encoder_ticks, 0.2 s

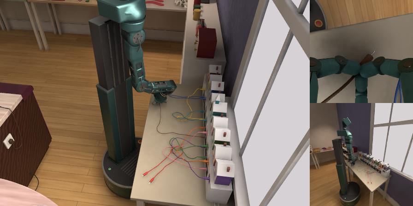R joints -70 -1 74 19 -104 -25, 55 262 28, -45 33 -83, 18 94 28, 2, tips 0 -11 136, 6 3 133, -10 6 136. Torso joints 826. Base. Camera 939 -867 1309, -47 57 -67, 77 64 2
1252,2035,2894,2261,870,1769,2,0,-11,136,6,3,133,-10,6,136,826,0,0,2048

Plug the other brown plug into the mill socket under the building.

1252,2035,2894,2261,871,1768,0,0,-7,134,4,2,132,-4,3,132,826,0,0,2048
